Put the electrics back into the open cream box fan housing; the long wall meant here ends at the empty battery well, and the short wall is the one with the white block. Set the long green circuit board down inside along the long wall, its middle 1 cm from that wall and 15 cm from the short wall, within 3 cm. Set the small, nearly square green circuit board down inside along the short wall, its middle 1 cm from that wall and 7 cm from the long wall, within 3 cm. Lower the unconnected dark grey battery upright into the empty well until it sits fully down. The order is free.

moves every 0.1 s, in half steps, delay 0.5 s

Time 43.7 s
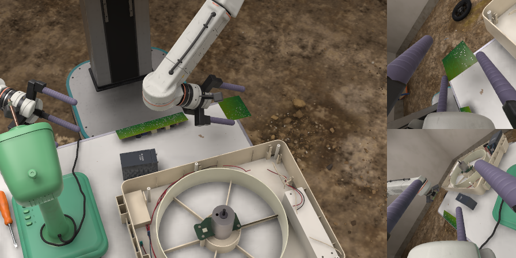C553 R424782463592507461461499408116e305742558 L530804504580553528504542409098e532724556

L566506448474504559500
L568506447474506559500
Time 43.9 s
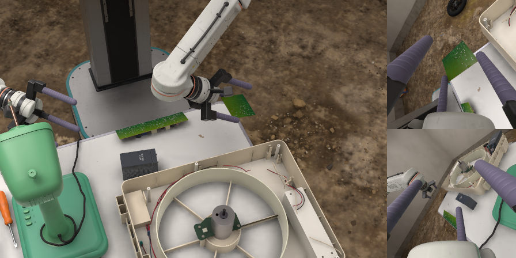C553 R424783463592507461461499408116e305742558 L534800501574563525498538408098e540722560

L567504444474506559500
L566502448474504559500
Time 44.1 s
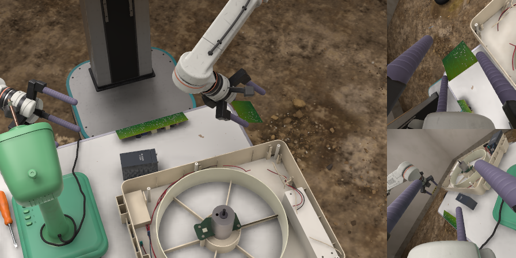C553 R424782463592507461461499408116e305742558 L542800496560578519491530405098e551723566

L556502457477502549500
L544504468481502538500
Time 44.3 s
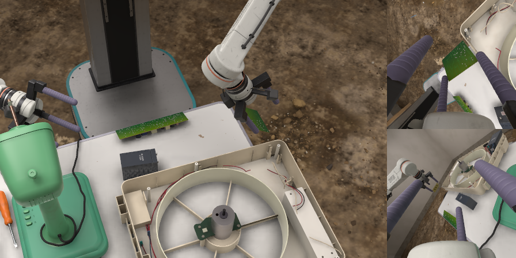C553 R424783463592507461461499408116e305742558 L549801490541591511484519403098e561727573

L535504471484502530500
L529510476487502527500
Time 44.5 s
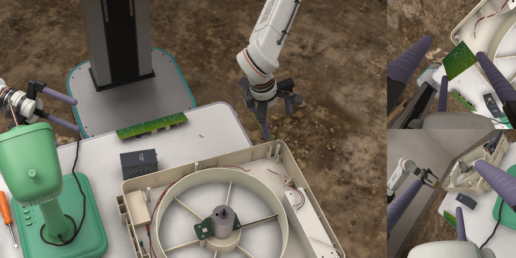C553 R424782463592507461461499408116e305742558 L556802483520598502479506402098e568733578

L520530483491502520500
L513548492494500511500
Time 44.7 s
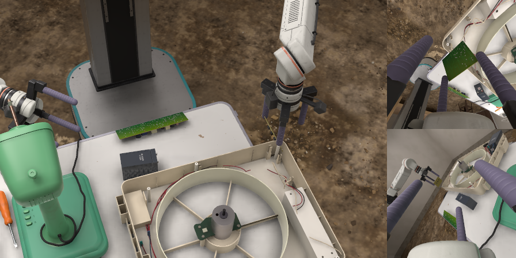C553 R424782463592507461461499408116e305742558 L563802477497600493478492403098e571739581

L505556497496500505500
L499552502
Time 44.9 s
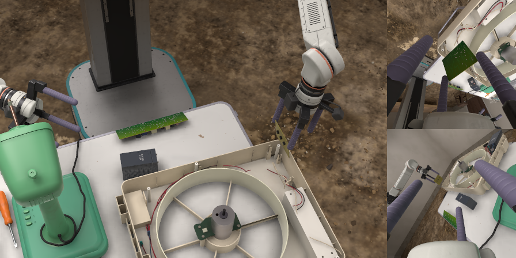C553 R424783463592507461461499408116e305742558 L569802473482597486479482404098e571742581

L499530504
L501506504
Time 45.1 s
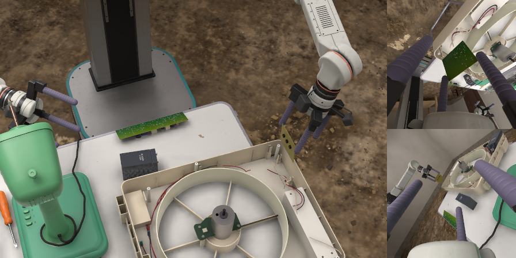C553 R424783463592507461461499408116e305743558 L572803470471594481481475405098e569744579

hold
hold
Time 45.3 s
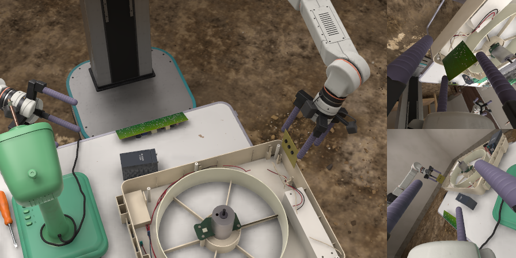C553 R424783463592507461460499408116e305743558 L574809469467592480482473406098e566747577

hold
hold
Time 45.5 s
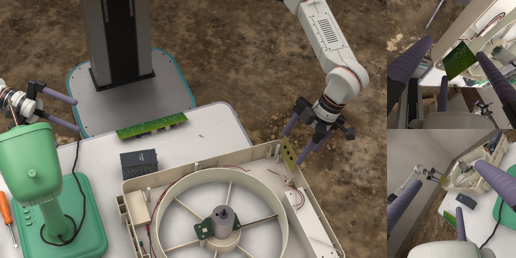C553 R424783463592507461461499408116e305743558 L574815469466592479482472406098e565751576

hold
L498496506
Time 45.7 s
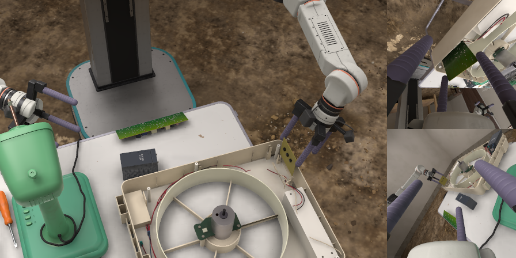C553 R424783463592507461461499408116e305743558 L574816469466592479482472406098e565751576

hold
L499498504
hold
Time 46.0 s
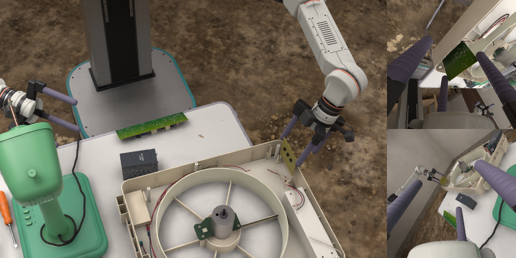C553 R424783463592507461461499408116e305743558 L574816469466592479482472406098e565751576

hold
L501498503
L502500501499498497500
